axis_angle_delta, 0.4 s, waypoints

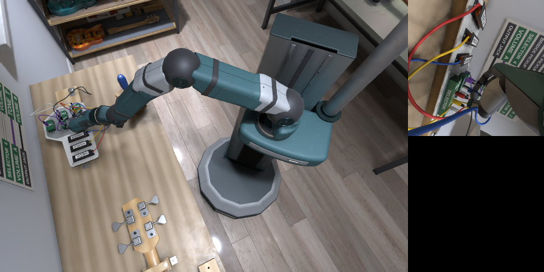R 263 -742 890, -34 -86 -38, 93 -37 2, 0, tips 18 34 107, 19 53 109, 7 45 62. Base. Camera 521 -112 1712, -41 -12 -90, -36 93 3

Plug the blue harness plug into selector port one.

position: 0.0 0.0 0.1; rotation: 0.04 0.84 0.55 0.1; gripper: 0.0; thumb: 0.0 0.9 -0.5; index: 0.3 -1.3 -0.8; middle: 0.0 0.0 0.1
base: 0.0 0.0 0.0
